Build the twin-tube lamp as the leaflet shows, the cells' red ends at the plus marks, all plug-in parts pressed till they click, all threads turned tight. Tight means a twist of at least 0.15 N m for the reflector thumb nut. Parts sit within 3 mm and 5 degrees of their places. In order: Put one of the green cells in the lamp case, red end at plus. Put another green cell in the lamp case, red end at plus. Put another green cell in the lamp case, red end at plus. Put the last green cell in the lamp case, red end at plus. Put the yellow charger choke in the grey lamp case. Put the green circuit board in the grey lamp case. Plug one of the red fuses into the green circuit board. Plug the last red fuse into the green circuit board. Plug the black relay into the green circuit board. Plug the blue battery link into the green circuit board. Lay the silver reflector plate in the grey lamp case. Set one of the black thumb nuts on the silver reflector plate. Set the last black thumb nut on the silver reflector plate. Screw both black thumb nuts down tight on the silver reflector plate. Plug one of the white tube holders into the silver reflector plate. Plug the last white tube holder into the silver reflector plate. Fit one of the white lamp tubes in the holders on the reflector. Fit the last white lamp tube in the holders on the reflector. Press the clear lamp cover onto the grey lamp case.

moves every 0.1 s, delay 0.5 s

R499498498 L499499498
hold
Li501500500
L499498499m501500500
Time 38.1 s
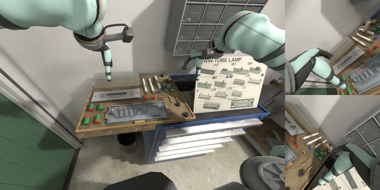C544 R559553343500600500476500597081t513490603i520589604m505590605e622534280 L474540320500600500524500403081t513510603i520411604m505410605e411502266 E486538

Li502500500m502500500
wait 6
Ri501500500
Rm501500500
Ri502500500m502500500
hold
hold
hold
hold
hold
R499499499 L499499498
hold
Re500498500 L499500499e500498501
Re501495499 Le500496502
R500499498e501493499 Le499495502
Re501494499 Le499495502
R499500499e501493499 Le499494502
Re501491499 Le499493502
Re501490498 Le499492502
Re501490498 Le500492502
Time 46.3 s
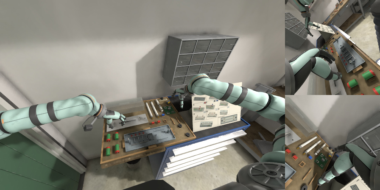C539 R556596355500600500476500597081t513490603i520589604m505590605e622556287 L469609318500600500403500474047t513489605i520430606m505429605e389557271 E486538

L498515490500534501500
L498514491500534500500
L498514491500533500500
L498515490500533501500
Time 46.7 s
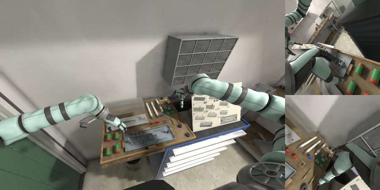C539 R556596355500600500476500597081t513490603i520589604m505590605e621556287 L468615314501600500403501525060t513497604i520425606m505425605e394565274 E486538

L498518488501533501500
L498520487501531501500
L498519488500522501500
L498517490500511501500
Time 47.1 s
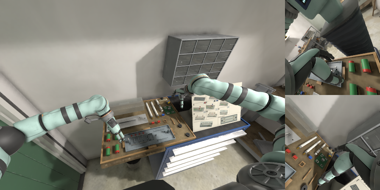C539 R556596355500600500476500597081t513490603i520589604m505590605e621556287 L468622310501600500429501570060t513497604i520425605m505425605e403569280 E486538

L498512494501504500500
L498505497
L499501499500500500500
hold
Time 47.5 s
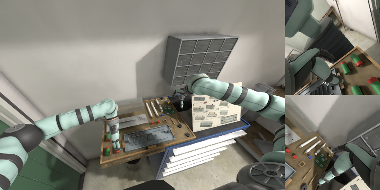C539 R556596355500600500476500597081t513490603i520589604m505590605e621556287 L467631306501600500469501595060t513497604i520425605m505425605e410573283 E486538

hold
hold
hold
hold
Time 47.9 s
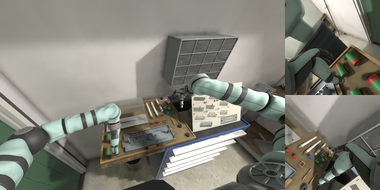C539 R556596355500600500476500597081t513490603i520589604m505590605e621556287 L466636304501600500476500597060t513497604i520425605m505425605e410575282 E486538

hold
hold
L498498497
L498497497
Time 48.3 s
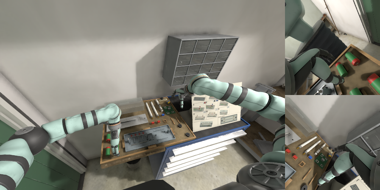C539 R556596355500600500476500597081t513490603i520589604m505590605e621556287 L467636304501600500476500597060t513497604i520425605m505425605e410575282 E486538

hold
hold
L497507499500500501500t500497500i500501500m500502500
L496514499t500495500i500504500m500505500
L498512499
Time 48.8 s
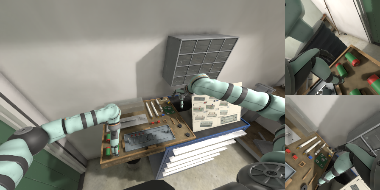C539 R556596355500600500476500597081t513490603i520589604m505590605e621556287 L466636304501600500476500597060t513497604i520425605m505425605e410575282 E486538

L499507499501500500500t500496500i500501500m500501500
Lt500486499i500505500m500506499
Lt500497500i500501500m500502500
Lt500502500m500500501
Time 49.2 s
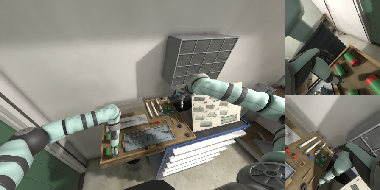C539 R556596355500600500476500597081t513490603i520589604m505590605e621556287 L465639304500600499476501597056t513495604i520426605m505427605e411577281 E486538

L499499499m500498501
Lt500498500i500503500m500503500
Lt500495500i500505500m500506499
hold
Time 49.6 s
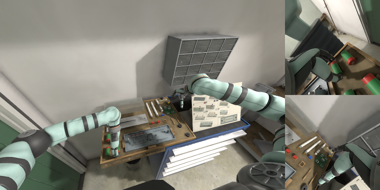C539 R556596355500600500476500597081t513490603i520589604m505590605e621556287 L465641304500600500476500597042t513486604i520430606m505432605e411578281 E486538

Lt500496500i500505500m500505500
Lt500501500i500505500m500499500
Li500505500m500499500
Lt500495499i500502499m500503499
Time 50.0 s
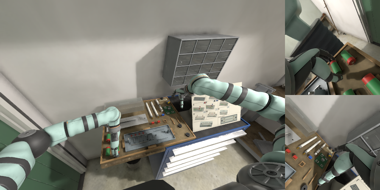C539 R556596355500600500476500597081t513490603i520589604m505590605e621556287 L465641304500600500476500597043t513488604i520432606m505433605e411578281 E486538

Lt501487498i500503499m500506499
Lt501486498i500503499m500506499
Lt501490499m500504499
Lt501490499i499505500m500505499
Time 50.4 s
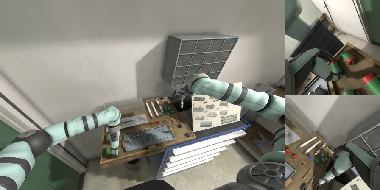C539 R556596355500600500476500597081t513490603i520589604m505590605e621556287 L465641304500600500476500597041t513488604i520436606m505434605e411578281 E486538

hold
hold
L499492499
L500484499500499500500
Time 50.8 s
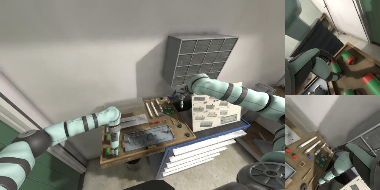C539 R556596355500600500476500597081t513490603i520589604m505590605e621556287 L465641304500600500476500597038t513486604i520435605m505435605e411578281 E486538

L504470501500494500500
L508460503500488500500
L512467504500479500500i500505499
L514479505500471500500t500488498i500506499m500506499
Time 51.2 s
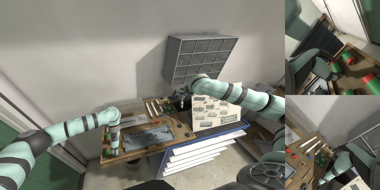C539 R556596355500600500476500597081t513490603i520589604m505590605e621556287 L465640304500600500476500597038t513486604i520436606m505435605e411578281 E486538

L513490505500468499500t500486498i500507499
L512496504500467499500i499507499m500507499
L512499504500466499500t501486498m500507498
L512499504500467499500e489502492
